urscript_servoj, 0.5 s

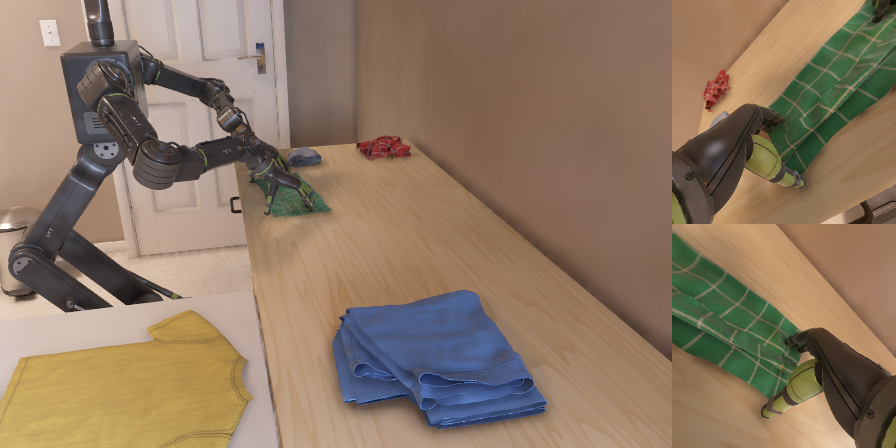R joints 42 58 -63 111 34 -59 52, 480 -251 792, 1 0 -100, 99 10 1, 96, tips 15 -12 123, 21 107 124, 4 113 123, -13 107 121, -28 104 102. L joints 63 23 -91 108 25 -82 84, 451 14 793, 1 1 -100, -100 9 -1, 93, tips 15 6 124, 21 -100 125, 4 -105 124, -13 -98 122, -28 -98 106. Torso joints 392. Base. Camera 314 -1762 1423, 18 89 -41, 98 -20 -2
servoj([0.7398, 1.0207, -1.0939, 1.9444, 0.5959, -1.0261, 0.9039]) # right
rq_move(0) # right
set_thumb([0.015, -0.012, 0.123]) # right
set_index([0.021, 0.107, 0.124]) # right
set_middle([0.004, 0.113, 0.123]) # right
set_ring([-0.013, 0.107, 0.121]) # right
set_little([-0.028, 0.104, 0.102]) # right
servoj([1.0919, 0.4077, -1.5811, 1.8857, 0.4375, -1.4349, 1.4580]) # left
rq_move(8) # left
set_thumb([0.015, 0.006, 0.124]) # left
set_index([0.021, -0.100, 0.125]) # left
set_middle([0.004, -0.105, 0.124]) # left
set_ring([-0.013, -0.098, 0.122]) # left
set_little([-0.028, -0.098, 0.106]) # left
set_torso([0.392])
set_base([0.000, 0.000, 0.0000])

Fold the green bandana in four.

servoj([0.7225, 1.0366, -1.0971, 1.9631, 0.5960, -1.0268, 0.9142]) # right
rq_move(26) # right
set_index([0.021, 0.103, 0.125]) # right
set_middle([0.004, 0.099, 0.127]) # right
set_ring([-0.013, 0.106, 0.122]) # right
servoj([1.0808, 0.4120, -1.5856, 1.9026, 0.4450, -1.4487, 1.4619]) # left
rq_move(102) # left
set_thumb([0.016, -0.018, 0.126]) # left
set_index([0.021, -0.086, 0.128]) # left
set_middle([0.004, -0.097, 0.126]) # left
set_ring([-0.013, -0.095, 0.122]) # left
set_little([-0.028, -0.096, 0.106]) # left
set_base([0.000, 0.000, -0.0002])
